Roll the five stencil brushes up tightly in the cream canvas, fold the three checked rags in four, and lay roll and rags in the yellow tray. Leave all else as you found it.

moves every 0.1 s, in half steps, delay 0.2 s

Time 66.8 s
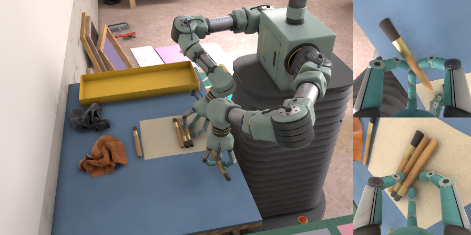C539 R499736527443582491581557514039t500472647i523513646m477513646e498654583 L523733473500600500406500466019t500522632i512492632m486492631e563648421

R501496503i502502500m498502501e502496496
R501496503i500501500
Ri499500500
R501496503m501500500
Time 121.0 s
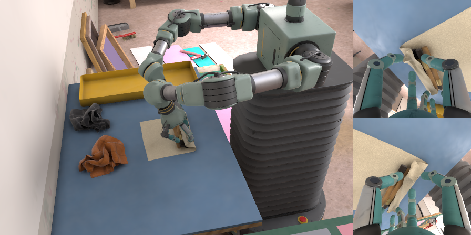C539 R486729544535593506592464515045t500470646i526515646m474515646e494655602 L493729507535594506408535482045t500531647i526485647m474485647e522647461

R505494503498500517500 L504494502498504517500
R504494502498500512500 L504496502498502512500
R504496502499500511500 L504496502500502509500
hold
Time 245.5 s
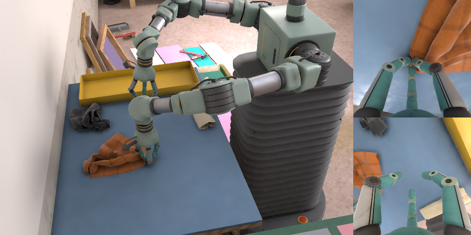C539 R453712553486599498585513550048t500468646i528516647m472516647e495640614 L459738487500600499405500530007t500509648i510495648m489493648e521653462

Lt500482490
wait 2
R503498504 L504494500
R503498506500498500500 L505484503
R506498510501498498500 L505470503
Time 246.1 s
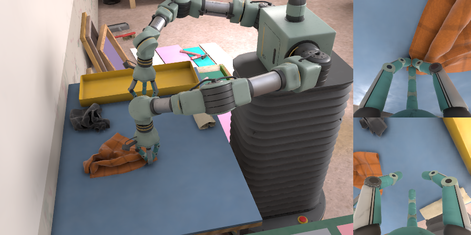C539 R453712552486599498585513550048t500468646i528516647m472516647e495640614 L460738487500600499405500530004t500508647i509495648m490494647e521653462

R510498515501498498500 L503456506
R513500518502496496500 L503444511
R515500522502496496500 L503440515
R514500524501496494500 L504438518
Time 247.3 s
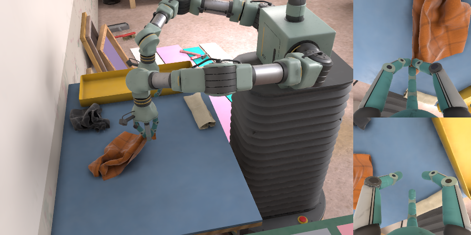C539 R458713562493600499583506556048t500468646i528516647m472516647e496639623 L460714494501600500405501531003t500508647i508494648m490495647e522637464

R509500512500498496500 L505444528
R508500511 L504446530
R509498509501498498500 L506444531
R507498508501498498500 L505446532
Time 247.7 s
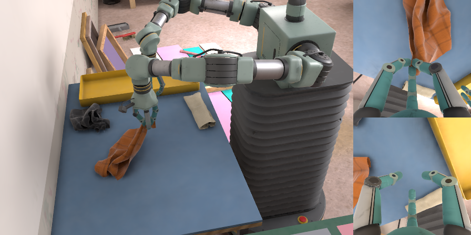C539 R459713565496600499581504558048t500468646i528516647m472516647e497639625 L461704499500600500405500531003t500508647i508494648m490495647e523631467

R507498508 L507444533
R507498508501498498500 L505446532
R507498508 L505446532
R507498508501498498500 L506446531
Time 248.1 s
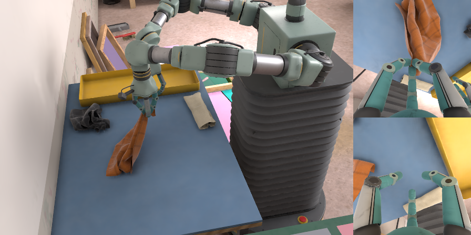C539 R460714566497600500581503559048t500468646i528516647m472516647e497639626 L461695504500600500405500531003t500508647i508494648m490495647e523626471

R507500508 L506446531
R507500508 L506446531
R507498508499498497500 L506448531
R508498507 L505452528
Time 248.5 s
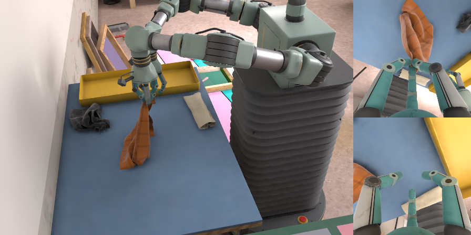C539 R461714568498600500580501560048t500468646i528516647m472516647e497639627 L462685511501600500405500531003t500508647i508494648m490495647e523621475

R506498506 L505458523
R505498503 L504468518
R504498502 L505476512
L505486507
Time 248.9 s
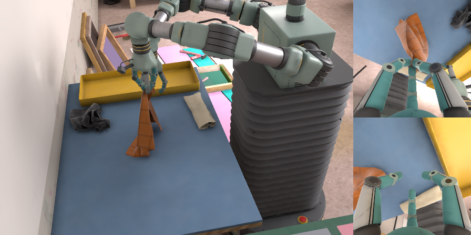C539 R462714569499600500580501560048t500468646i528516647m472516647e497639629 L462676516500600500405500531003t500508647i508494648m490495647e524616481

hold
hold
hold
hold
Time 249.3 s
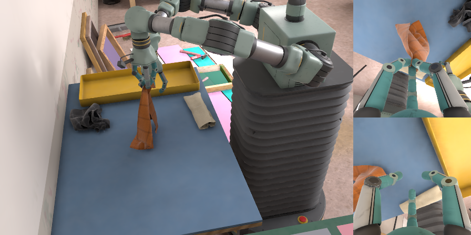C539 R462714569499600500580501560048t500468646i528516647m472516647e497639629 L462674517501600500405500531003t500508647i508494648m490495647e524615482

hold
L501498498
R504498497 L502500496
L502500496
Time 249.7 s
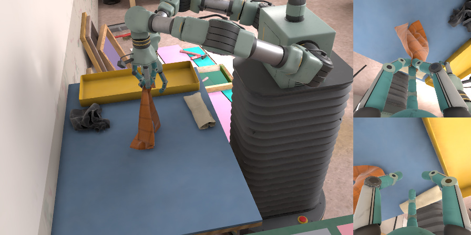C539 R462714569499600500580501560048t500468646i528516647m472516647e497639629 L462674518501600500405500531003t500508647i508494648m490495647e524615482

hold
hold
hold
hold
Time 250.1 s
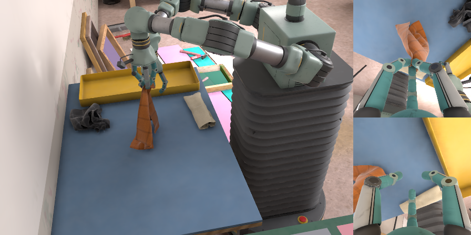C539 R462714569499600500580501560048t500468646i528516647m472516647e497639629 L462674517501600500405500531003t500508647i508494648m490495647e524615482

hold
hold
hold
hold
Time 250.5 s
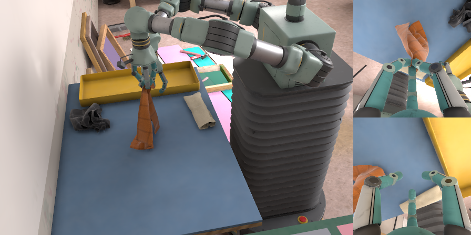C539 R462714569499600500580501560048t500468646i528516647m472516647e497639629 L462674517501600500405500531003t500508647i508494648m490495647e524615482

hold
hold
hold
hold
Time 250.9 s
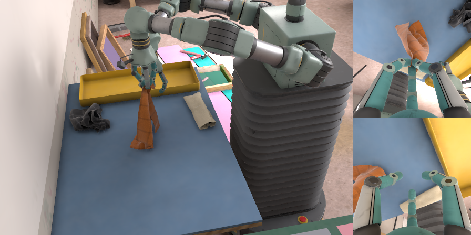C539 R462714569499600500580501560048t500468646i528516647m472516647e497639629 L462674517501600500405500531003t500508647i508494648m490495647e524615482

hold
hold
hold
hold
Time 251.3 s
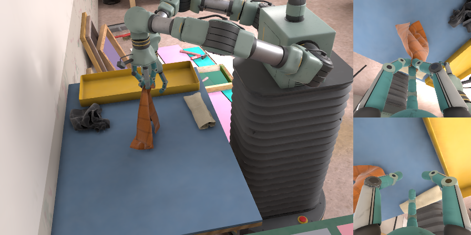C539 R462714569499600500580501560048t500468646i528516647m472516647e497639629 L462674517501600500405500531003t500508647i508494648m490495647e524615482

hold
hold
hold
hold
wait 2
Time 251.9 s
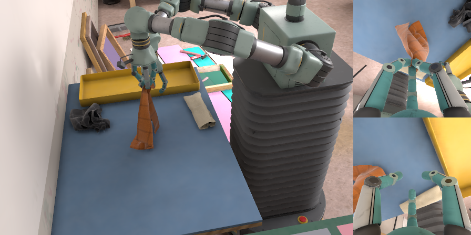C539 R462714569499600500580501560048t500468646i528516647m472516647e497639629 L462674517501600500405500531003t500508647i508494648m490495647e524615482

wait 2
L505490498
L505482498
L507470495
L510462494
L511454492499500502500
L512450491
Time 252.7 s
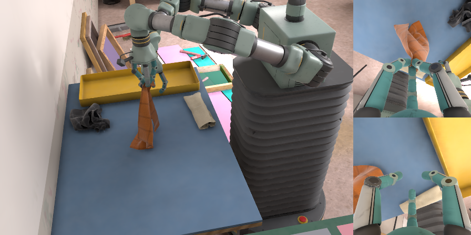C539 R462714569499600500580501560048t500468646i528516647m472516647e497639629 L462671517501600500405500531003t500508647i508494648m490495647e525614483

L512446491
L512446491
L511452492
L510460494
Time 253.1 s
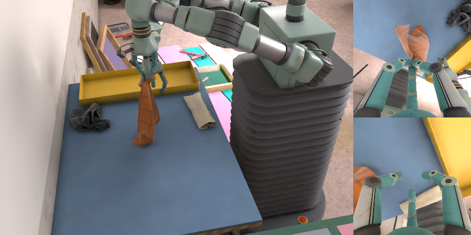C539 R462714569499600500580501560048t500468646i528516647m472516647e497639629 L464662515500600500405500531003t500508647i508494648m490495647e527610483

L509468496
L506476497
L506486497
hold
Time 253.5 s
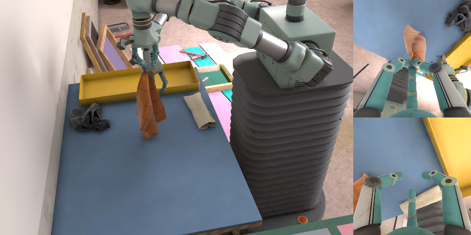C539 R462714569499600500580501560048t500468646i528516647m472516647e497639629 L465655514500600500405500531003t500508647i508494648m490495647e529606485

hold
hold
hold
hold
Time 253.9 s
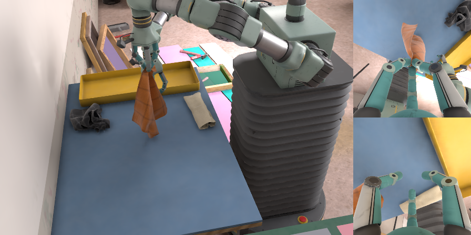C539 R462714569499600500580501560048t500468646i528516647m472516647e497639629 L465654514500600500405500531003t500508647i508494648m490495647e529606485

hold
hold
hold
hold
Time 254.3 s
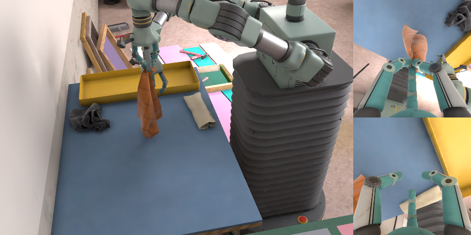C539 R462714569499600500580501560048t500468646i528516647m472516647e497639629 L465654514500600500405500531003t500508647i508494648m490495647e529606485

hold
hold
hold
hold
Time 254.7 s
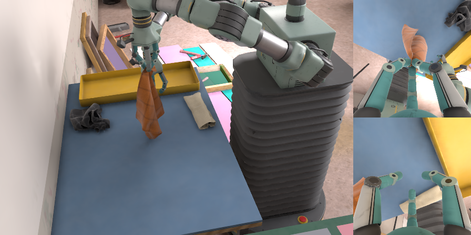C539 R462714569499600500580501560048t500468646i528516647m472516647e497639629 L465654514500600500405500531003t500508647i508494648m490495647e529606485

hold
hold
hold
hold
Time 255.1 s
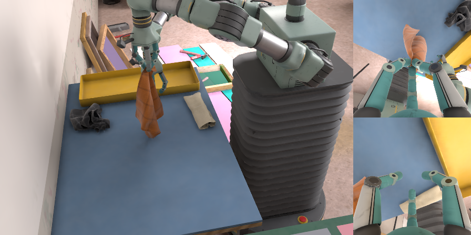C539 R462714569499600500580501560048t500468646i528516647m472516647e497639629 L465654514500600500405500531003t500508647i508494648m490495647e529606485

hold
hold
hold
hold
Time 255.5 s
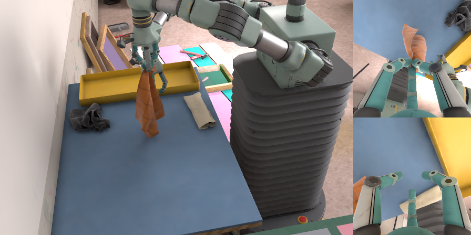C539 R462714569499600500580501560048t500468646i528516647m472516647e497639629 L465654514500600500405500531003t500508647i508494648m490495647e529606485

hold
hold
hold
hold
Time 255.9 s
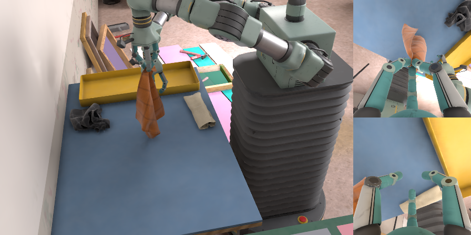C539 R462714569499600500580501560048t500468646i528516647m472516647e497639629 L465654514500600500405500531003t500508647i508494648m490495647e529606485

hold
hold
hold
hold
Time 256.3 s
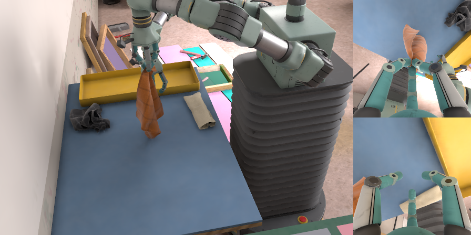C539 R462714569499600500580501560048t500468646i528516647m472516647e497639629 L465654514500600500405500531003t500508647i508494648m490495647e529606485

hold
hold
hold
hold
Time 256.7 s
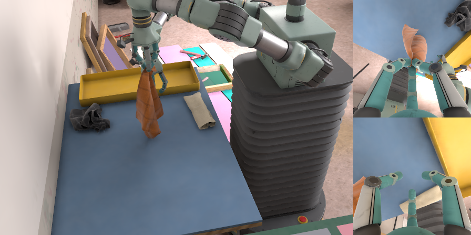C539 R462714569499600500580501560048t500468646i528516647m472516647e497639629 L465654514500600500405500531003t500508647i508494648m490495647e529606485

hold
hold
hold
hold
hold
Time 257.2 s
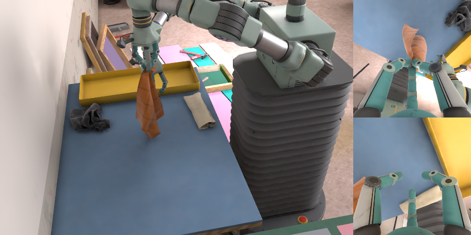C539 R462714569499600500580501560048t500468646i528516647m472516647e497639629 L465654514500600500405500531003t500508647i508494648m490495647e529606485

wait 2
R502494496497502501500i499499500m501500500 L504498497500502500500
R502490492493504501500t500505499i493496498m507496498 L505498496500504500500
R501488485487508499500t500502500i498499500m502499500 L506498494500510500500
R501486478482512499500t500507498i492495497m508495497 L507498495500514500500
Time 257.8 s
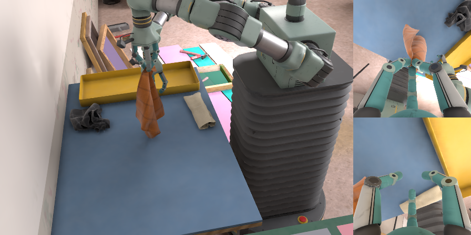C539 R462714569499600499580501560048t500468646i528516647m472516647e497639629 L465654514500600500405500531003t500508647i508494648m490495647e529606485

R499484472478514499500t500499501i502501501m498501501 L508498493500518500500
R498480470475516500500t500498501 L509498491500518500500
R498480470473516499500 L508498490499520502500
R500480470474516497500 L508496490499520502500
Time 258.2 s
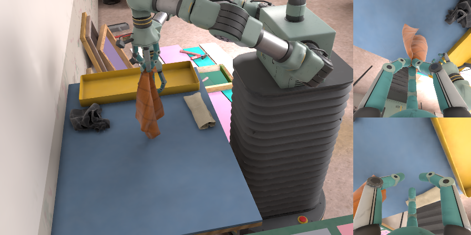C539 R462712565499599490584506555036t500473646i522513645m478513645e497641632 L466654513500600500408500538003t500508647i508494648m490495647e530605484

R498480470474516497500 L509498491500520500500
R499480468474516497500 L509498491500520500500
R499480468472516496500 L508498490500520500500
R499480468473516495500 L508498490500520500500
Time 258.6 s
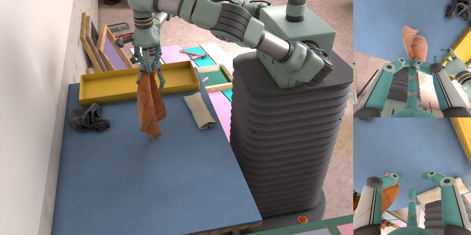C539 R461709559499597474589513545044t500470647i526515647m474515647e498645635 L466654512500600500413500549003t500508647i508494648m490495647e531605482

R499482468473516495500 L510498490500520500500
R499480468473516495500 L510498490500520500500
R498482470473514495500 L508498490502520501500
R498480470473514492500 L508498490502520501500
